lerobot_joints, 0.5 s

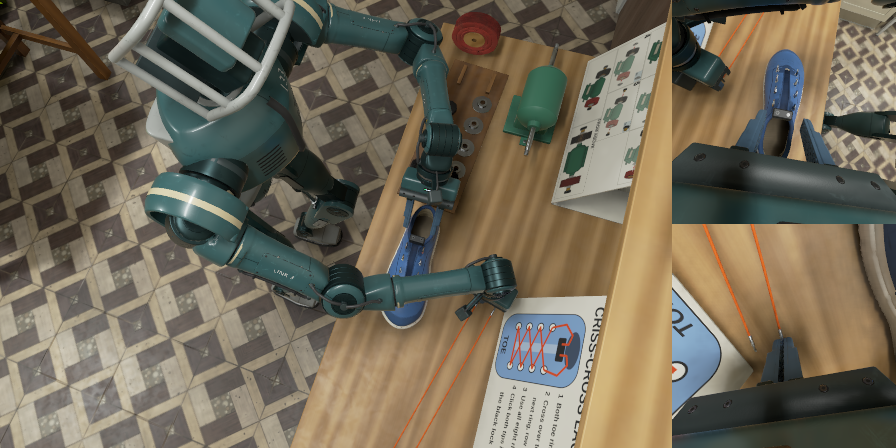R joints 59 5 -48 43 -137 90 131, 598 -121 12, 0 0 -100, -97 25 0, 3. L joints 61 24 -64 104 -103 76 -20, 425 -43 161, 1 -56 -83, -100 0 -1, 48. Torso joints 407. Base. Camera 471 -415 1252, -19 28 -94, 94 32 -10
{"right_j1.pos": 59.4, "right_j2.pos": 5.3, "right_j3.pos": -48.4, "right_j4.pos": 43.2, "right_j5.pos": -137.4, "right_j6.pos": 89.7, "right_j7.pos": 130.7, "right_grip.pos": 3, "left_j1.pos": 61.0, "left_j2.pos": 23.6, "left_j3.pos": -63.8, "left_j4.pos": 103.7, "left_j5.pos": -102.7, "left_j6.pos": 76.1, "left_j7.pos": -19.9, "left_grip.pos": 44, "t1.pos": 406.7, "forward.pos": 0.0, "left.pos": 0.0, "turn_left.pos": 0.0}

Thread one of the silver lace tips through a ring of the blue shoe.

{"right_j1.pos": 63.1, "right_j2.pos": 8.0, "right_j3.pos": -47.2, "right_j4.pos": 52.5, "right_j5.pos": -134.9, "right_j6.pos": 99.5, "right_j7.pos": 134.3, "right_grip.pos": 0, "left_j1.pos": 64.9, "left_j2.pos": 25.8, "left_j3.pos": -61.6, "left_j4.pos": 105.0, "left_j5.pos": -97.5, "left_j6.pos": 78.3, "left_j7.pos": -36.7, "left_grip.pos": 44, "t1.pos": 406.7, "forward.pos": 0.1, "left.pos": 0.0, "turn_left.pos": 0.0}
